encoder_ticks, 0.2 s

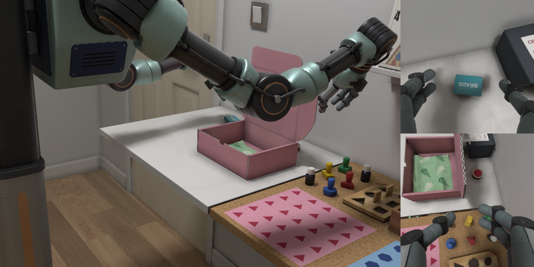R joints 50 12 65 43 -106 9, 662 -218 217, 14 52 -84, 99 -8 12, 34, tips 0 -26 146, 12 25 146, -12 25 147. L joints 34 8 66 12 -62 72, 736 289 85, 62 -5 -79, -21 -97 -11, 98, tips 0 58 146, 12 -57 147, -12 -57 147. Torso joints 742. Base. Camera -290 -974 561, 54 77 -35, 82 -57 3
2613,2188,2783,2532,845,2146,34,0,-26,146,12,25,146,-12,25,147,2434,2135,2800,2183,1341,2862,98,0,58,146,12,-57,147,-12,-57,147,742,0,0,2048

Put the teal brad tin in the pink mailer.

2613,2188,2784,2532,844,2146,34,0,-26,146,12,26,146,-12,25,146,2428,2135,2787,2185,1360,2858,98,0,59,146,12,-57,147,-12,-57,147,742,0,0,2048
